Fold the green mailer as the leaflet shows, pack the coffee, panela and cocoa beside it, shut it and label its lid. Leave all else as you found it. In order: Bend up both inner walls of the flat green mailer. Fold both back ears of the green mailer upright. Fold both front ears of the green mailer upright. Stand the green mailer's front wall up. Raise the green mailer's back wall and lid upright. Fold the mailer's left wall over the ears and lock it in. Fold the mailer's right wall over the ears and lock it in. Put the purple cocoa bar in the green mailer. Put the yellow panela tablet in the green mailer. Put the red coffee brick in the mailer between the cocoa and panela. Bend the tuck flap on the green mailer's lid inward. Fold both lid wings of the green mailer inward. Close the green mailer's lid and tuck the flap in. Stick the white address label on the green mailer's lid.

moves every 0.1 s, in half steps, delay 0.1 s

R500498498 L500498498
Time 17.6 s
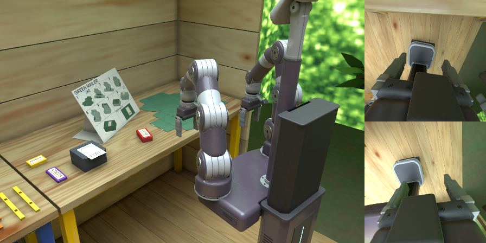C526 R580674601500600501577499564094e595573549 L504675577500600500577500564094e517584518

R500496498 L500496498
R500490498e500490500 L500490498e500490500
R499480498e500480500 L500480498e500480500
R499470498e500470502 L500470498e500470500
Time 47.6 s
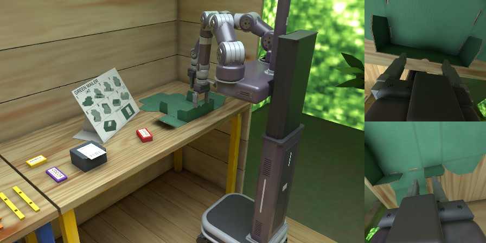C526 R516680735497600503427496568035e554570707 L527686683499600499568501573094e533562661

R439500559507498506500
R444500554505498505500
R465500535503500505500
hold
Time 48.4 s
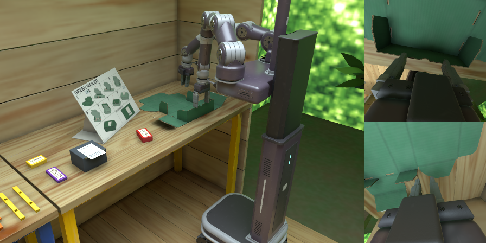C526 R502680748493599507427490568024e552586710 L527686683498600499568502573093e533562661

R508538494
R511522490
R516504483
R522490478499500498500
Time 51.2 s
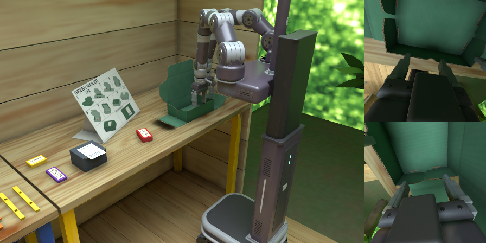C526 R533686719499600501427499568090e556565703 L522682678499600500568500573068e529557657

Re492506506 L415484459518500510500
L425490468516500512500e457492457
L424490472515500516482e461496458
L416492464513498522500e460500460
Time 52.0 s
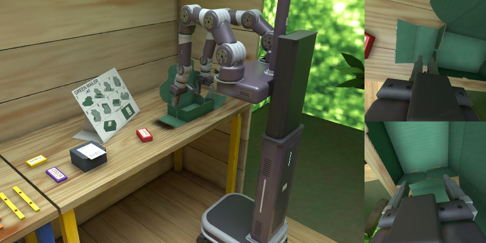C526 R533686719500600501427500568090e556564704 L487677660477595523568499573017e507553639

L423504445513500515493
L424510449513500515500
L427522452512498517500
L443546464511498515500
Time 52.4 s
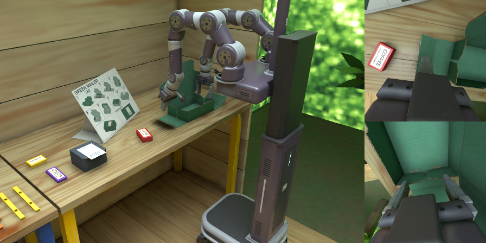C526 R533686719500600501427500568090e556564704 L468679647466588533568499573000e493560623

L460568480509500513500
L478582491506500510500
L491586496
L499556498501500502500
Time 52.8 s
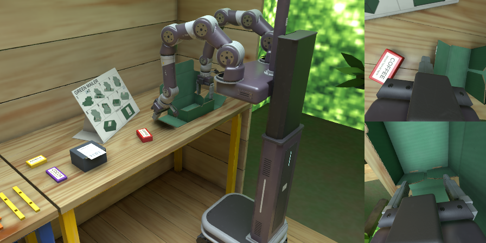C526 R533686719500600501427500568090e556564704 L461692644460584538568500573000e487574620

L500518498501500502500
hold
hold
L514488520511500490500
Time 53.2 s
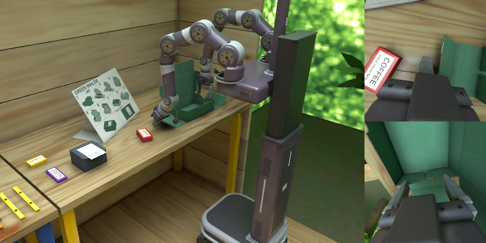C526 R533686719500600501427500568090e556564704 L461699643459583538568500573000e486582620

L529476536521500480500
L536468539524500475500
L538464540524500477500
L541468543522502478500
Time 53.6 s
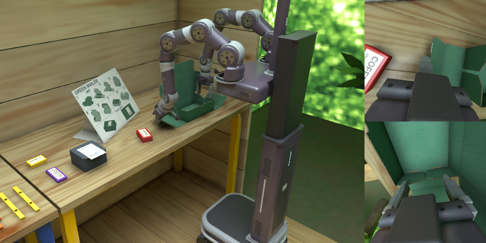C526 R533686719500600501427500568090e556564704 L465695649468582548567483572000e486578620

L543472543519502482500
L536466537513500491500
L531458532505500497510
L528460529502502499509
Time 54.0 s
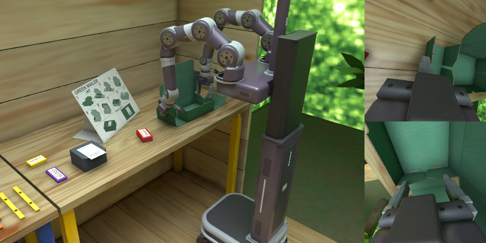C526 R533686718500600500427500568090e556564704 L473688658478578558564466569000e487574623

L530468530505500497526
L533478535507500496500
L536488537508500494540
L540498540505502495530
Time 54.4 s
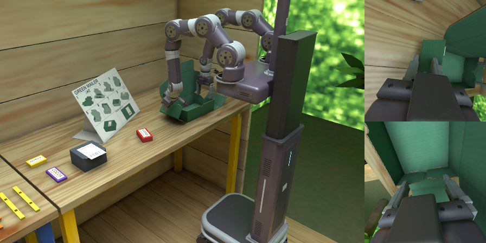C526 R533686718500600500427500568090e556564704 L480681665480577561563462568050e493567630

L540508540503502497520
L538512538
L537514535502500499487
L532514530500500500500
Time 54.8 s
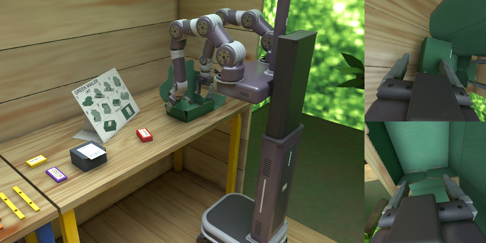C526 R533686718500600500427500568090e556564704 L487682673482576563563460567082e498569636

L523512524497500503483
L518514519492500506500
L515518514490502508495
L509524506489502510500
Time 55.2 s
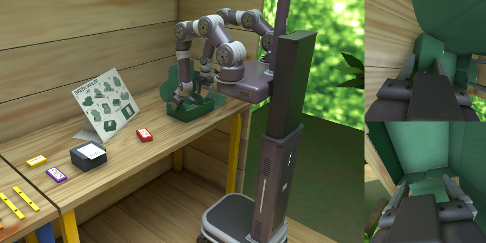C526 R533686718500600500427500568090e556564704 L492686679479577560563464568048e505572644

L506532501487500513489
L500536500484500515500
L499538498480500516485
L496532493479500518500
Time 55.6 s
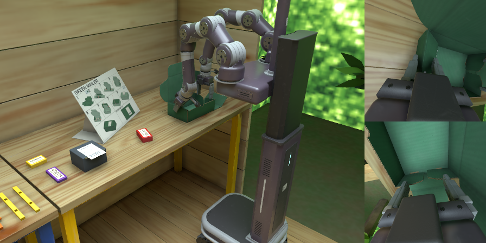C526 R533686719500600501427500568089e556564704 L492692678471581552567478571027e510577649

L496530491479500518493
L491534486482500516500
L489536485485500513497
L491526487
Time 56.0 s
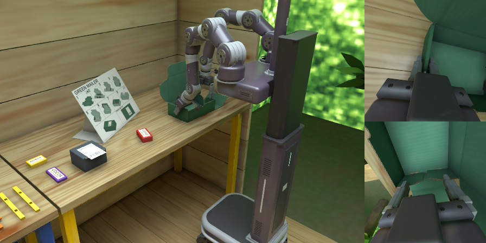C526 R533686719500600500427500568089e556564704 L491697677462582542569495573019e514580652

L492514490
L492504490
L492496490500500502500
L494494492
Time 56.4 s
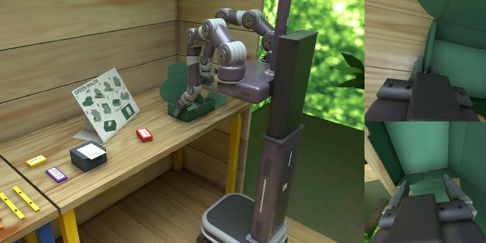C526 R533686719500600500427500568089e556564704 L491699676460583538568500573018e515581653

L495496495501500502482
hold
L497498497502500500500
hold
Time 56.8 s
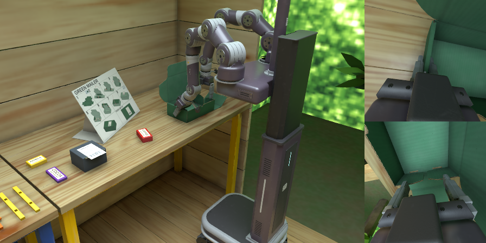C526 R533686719500600500427500568089e556564704 L490699676459583538568500573013e514581653

hold
hold
hold
hold
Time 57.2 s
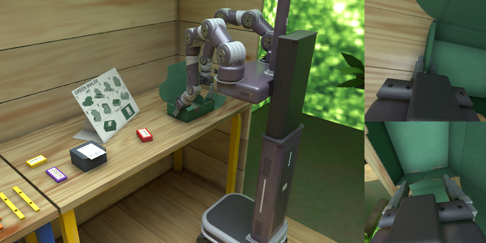C526 R533686719500600500427500568089e556564704 L490699676460583538569500573013e514581653

hold
hold
L498504500502500500508
L498510500
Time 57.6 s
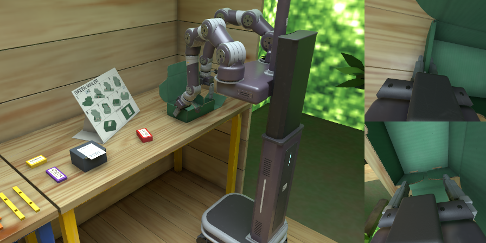C526 R533686719500600500427500568089e556564704 L490699676460583538569500573013e514581653

L496516499500500500508
L496522499
L496524499502500500508
L496524499
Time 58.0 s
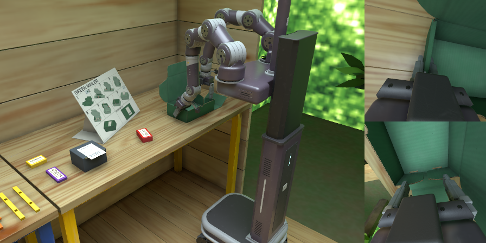C526 R533686719500600500427500568089e555564704 L490700676460584538569500573014e514582653

L496524501
L496524501
hold
hold
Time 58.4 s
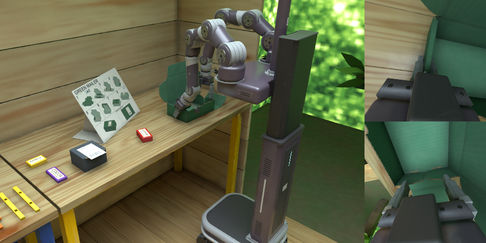C526 R533686719500600500427500568089e555565704 L490701675461585537568500573014e514582653

R509480504501516502500 L496516501505500505490
R520454511505532505482 L496510501
R531454518508544508500 L496506501
R545474517510550511467 L495504503
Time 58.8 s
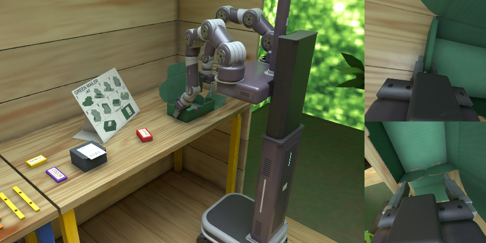C526 R535682720498600502435497576075e558560704 L490701675461585536568500573013e514582653

R549484518510554511500 L495502503
R549486518507554512476 L495500503
R545488519505552514500
R542492522505552515495
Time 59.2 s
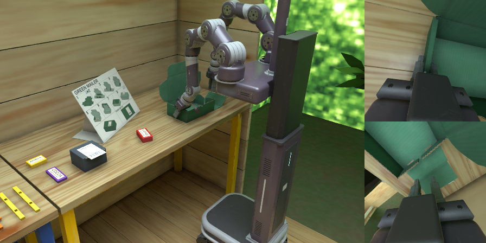C526 R546677724491599510470488595019e567554705 L490700676461584537569500573013e514582653

R534496531504550519500
R524500539500548525496 L496502501503500505500
R518502543500548527500
R518504545500548527500
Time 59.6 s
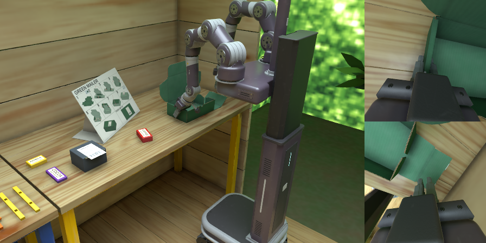C526 R553677732479596516514486598010e577554711 L490700676461584537569500573013e514582653

R518502543502546527500
R521500542502546525490
R521504542502546525500
R520514546502546525500
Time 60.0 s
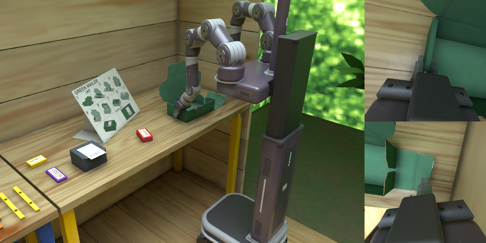C526 R557677742468591526549493587000e584557717 L490700676461584537569500573013e514582653

R516540547505536524500
R513568542509522521500
R510590527509510513500
R502592509503504507500
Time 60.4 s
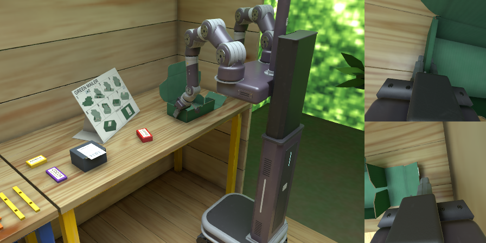C526 R560686751461585536567500574000e587568723 L490700676461584537569500573013e514582653

R487548487491500512500
R472496469481500520500 L496502499
R465470459478500522500
R461464458478498522500
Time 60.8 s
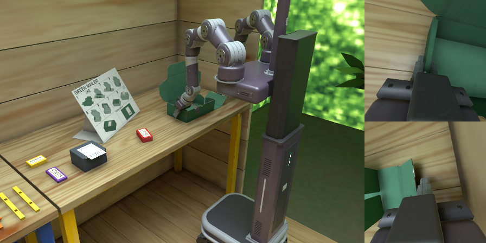C526 R558696749453582532569512572000e588580726 L490700676461584537569500573013e514582653

R457468455479498520500
R457472457484498517500
R462466460489498510500
R471458466495498505510
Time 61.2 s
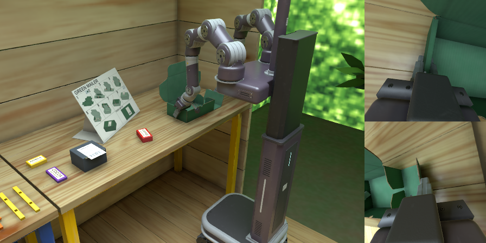C526 R550690741442579520566531569000e586575726 L490700676461584537568500573013e514582653

R472458469497498503509
R471466468497498503526
R467478465497500505500
R464490463494500507540
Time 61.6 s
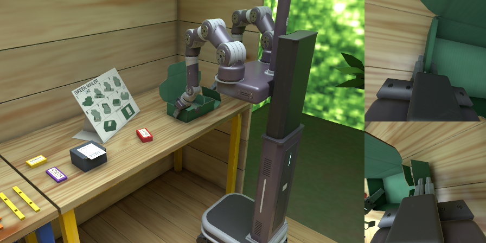C526 R544681734439578517564535568009e582567721 L490700676460584537568500573013e514582653

R460500460495500505530
R462508460497500503533
R464512461
R466514461500498500487
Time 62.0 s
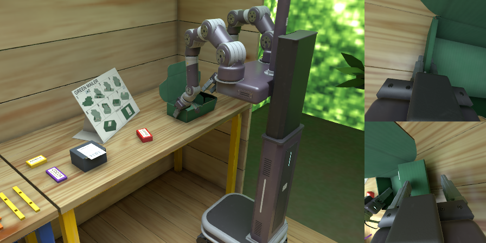C526 R536681726437576515563540566082e574568716 L490700676461584537568500573013e514582653

R472512469
R479512475503500497478 L498502500505500505510
R484514480506500493500 L498500501505500505508
R487520485508498492495
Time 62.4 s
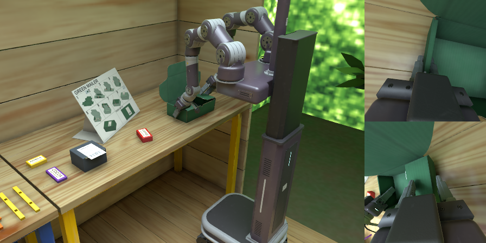C526 R529684719437576515563539567052e567571711 L490700676460584537568500573023e514582653

R494526490511498488500 L499502498
R500530498513500487490 L499502498
R504532501516500483500 L499500498
R506534501517500481490
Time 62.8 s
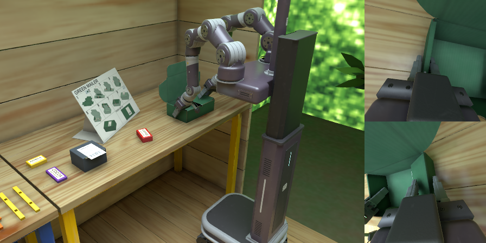C526 R528689718443579521566529570038e562574706 L490700676460583538568500573021e514582653

R509530506519500480485
R511528507519500480490
R512534509516500483500
R514538511514500485497
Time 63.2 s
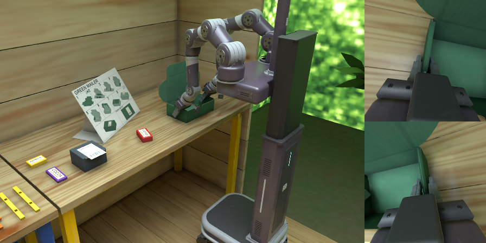C526 R529695719454582533568509573020e557578700 L490699676459583538568500573021e514582653

R512524511
hold
R507502506
R507494506502500500500
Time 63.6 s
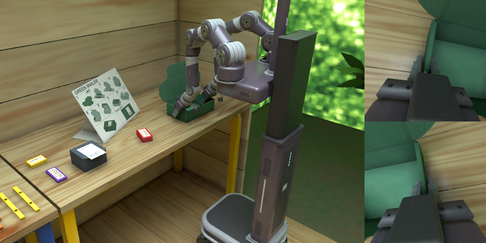C526 R530699720459583538568500573018e555582698 L490700676459583538568500573021e514582653

R507492506
R503494505501500502482
hold
hold
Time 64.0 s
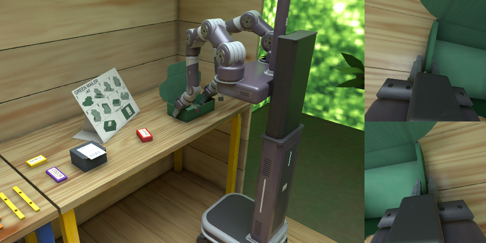C526 R531698720460583538569500573014e555581699 L490699676459583538568500573021e514582653

hold
hold
hold
hold
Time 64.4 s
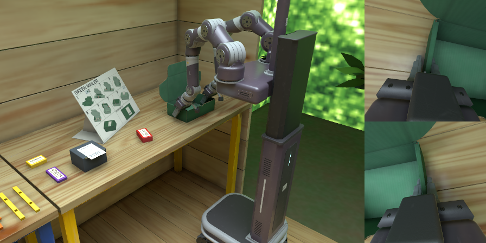C526 R531698720459583538569500573013e555581699 L490700676459583538568500573021e514582653

hold
hold
hold
hold
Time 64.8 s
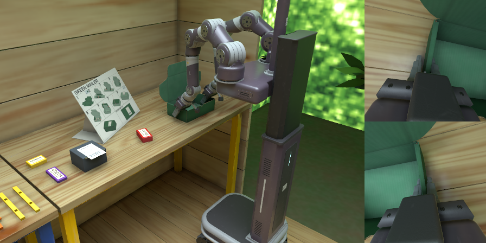C526 R531698721460583538569500573012e555581699 L490700676459583538568500573021e514582653

R502504500502500500508
R502510500
R500514502 L501506496
R501520502500500500508 L501510496
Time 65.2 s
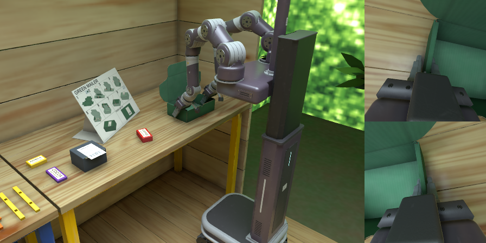C526 R531699721459583538569500573014e555582699 L490699676459583538568500573021e514582653

R501522502 L501512496
R500524502502498500500 L501514496
R500524502
R499522504505498503508
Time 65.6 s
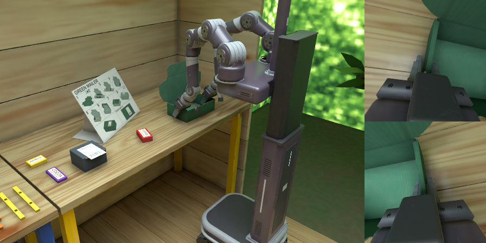C526 R531700720461584537569500572014e555582699 L490700676460583538568500573021e514583653

L499512498
R497520503 L499512498
hold
hold
